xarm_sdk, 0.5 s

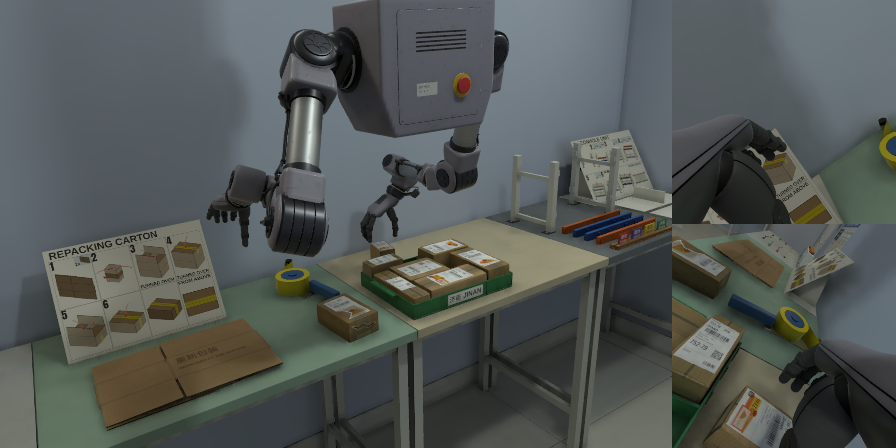R 473 -216 941, 0 0 -100, 18 98 0, 79, tips 15 0 124, 25 93 126, 5 94 125, -15 94 122, -38 93 108. L 329 320 1121, 31 0 -95, -95 0 -31, 96, tips 15 12 123, 26 -105 124, 5 -106 125, -16 -106 122, -40 -102 103. Base. Camera -928 709 1548, 84 -45 -32, -49 -87 -6
right.set_servo_cartesian([473.2, -216.1, 940.9, -180.0, 0.1, 169.6])
right.set_gripper_position(697)
right.move_thumb(15.2, -0.3, 124.2)
right.move_index(24.7, 93.4, 125.6)
right.move_middle(5.0, 93.6, 125.4)
right.move_ring(-15.0, 93.8, 122.0)
right.move_little(-37.6, 92.5, 107.8)
left.set_servo_cartesian([329.0, 320.3, 1121.4, -162.0, 0.1, -90.0])
left.set_gripper_position(850)
left.move_thumb(15.0, 12.0, 123.1)
left.move_index(25.9, -105.5, 124.4)
left.move_middle(5.0, -106.2, 125.3)
left.move_ring(-16.1, -106.3, 121.7)
left.move_little(-39.7, -102.0, 103.2)
base.move(0.0, 0.0, 0.0)

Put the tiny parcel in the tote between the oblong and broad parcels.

right.set_servo_cartesian([472.6, -215.6, 909.2, -180.0, 0.1, 169.7])
right.move_thumb(15.3, 0.0, 123.9)
right.move_index(24.8, 93.4, 125.6)
right.move_ring(-15.3, 93.5, 122.1)
right.move_little(-37.3, 92.7, 108.2)
base.move(-0.1, -0.1, 0.0)
